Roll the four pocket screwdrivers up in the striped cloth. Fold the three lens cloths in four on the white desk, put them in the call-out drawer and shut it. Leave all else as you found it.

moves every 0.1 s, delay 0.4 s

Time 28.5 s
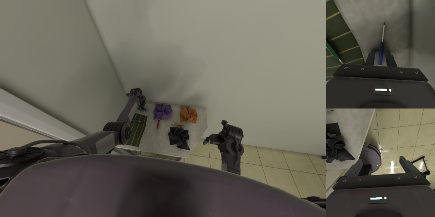C558 R580675294500600500599500484110e550620208 L455697378501600507548494588030e452608290 E509557

hold
hold
hold
L500499498500500500495
hold
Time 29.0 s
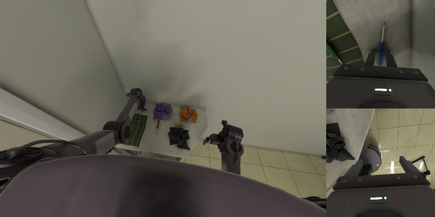C558 R580675294500600500599500484110e550620209 L455698378501600507548494588030e452608291 E509557

L500499499500500500495
hold
L499499499501500500495
hold
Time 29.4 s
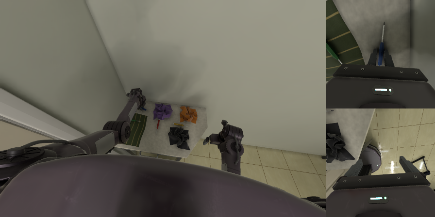C558 R580675294500600500599500484110e550620208 L455698378501600507548494588020e452608291 E509557

L500499498
hold
L500499499500500500496
L500499499500500500504
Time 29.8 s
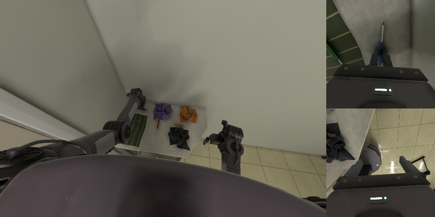C558 R580675294500600500599500484110e550620208 L455698378501600507548493588013e452608290 E509557

hold
hold
hold
hold
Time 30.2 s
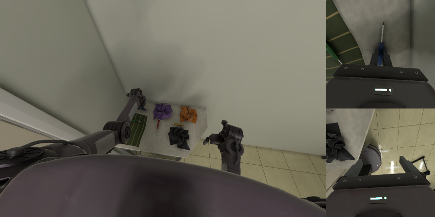C558 R580675294500600500599500484110e550620209 L455698378501600507548493588013e452608290 E509557

L500498498
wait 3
L500493497
L499487495
L499485493
L498486491499499500500
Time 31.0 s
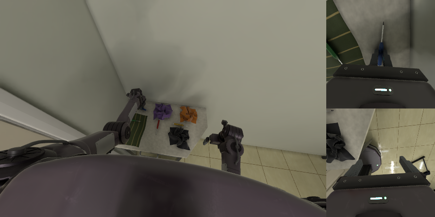C558 R580675294500600500599500484110e550620208 L455697378501600507548493588013e452608290 E509557

L493490478498493500500
L488495464498488500500e494518466
L485497456497485500500e493519461
L484496455497484500500e494514463
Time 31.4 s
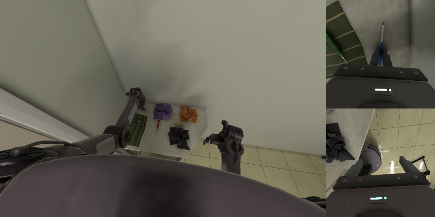C558 R580675294500600500599500484110e550620208 L455693376501600507548493588013e452611286 E509557

L485497455497484500500e495511465
L486498459497486500500e496508469
L490503470497491500500e497505478
L494507481
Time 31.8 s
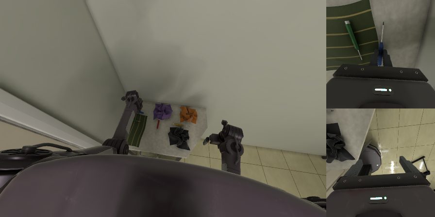C558 R580675294500600500599500484110e550620208 L450690363500600504534496594013e450618272 E509557

L496508486
L497508488
L498508492
L500508497
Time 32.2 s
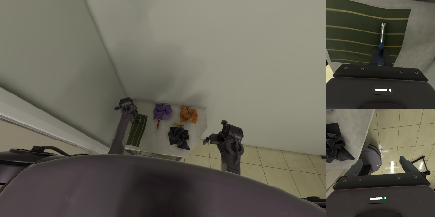C558 R580675294500600500599500484110e550620209 L444690347500600500514500599013e448622258 E509557

L500508499
L500507499500500500510
L500503500501500500505
hold
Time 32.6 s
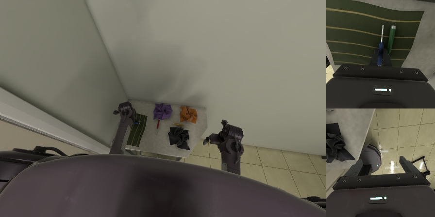C558 R580675294500600500599500484110e550620209 L443694342500600500514500599013e449623254 E509557

hold
hold
hold
L500500499
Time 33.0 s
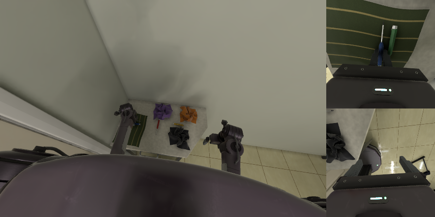C558 R580675294500600500599500484110e550620209 L443697342500600500514500599013e450623254 E509557

hold
hold
hold
L500495499
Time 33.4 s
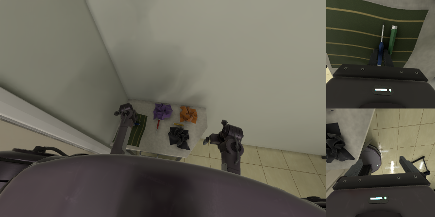C558 R580675294500600500599500484110e550620209 L443697342500600500514500599018e450623254 E509557

L500490499
L499489499
L500489499500501500503
L506489499499505500500
L512488500500509500506
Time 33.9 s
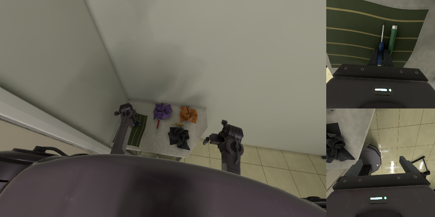C558 R580675294500600500599500484110e550620209 L443696342500600500514500599018e450623254 E509557

L515488499500511500500
L515489499500512500500
L516494499500514499500
L517498498500517499500
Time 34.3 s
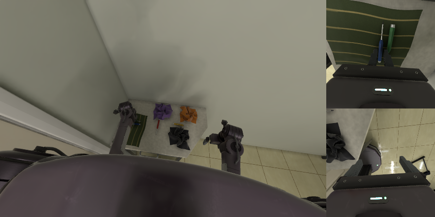C558 R580675294500600500599500484110e550620209 L444692342500600500517500599018e448623254 E509557

L519500497500518500500
L518501498500518500503
L518501498500518500500
L518500497500518500500
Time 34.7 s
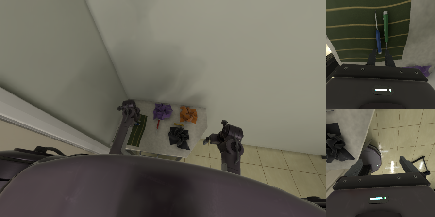C558 R580675294500600500599500484110e550620209 L451688342500600500535500594024e447623253 E509557

L517500497500518500500
L518501498500518500500
L518501498500518499500
L518500498500518499500
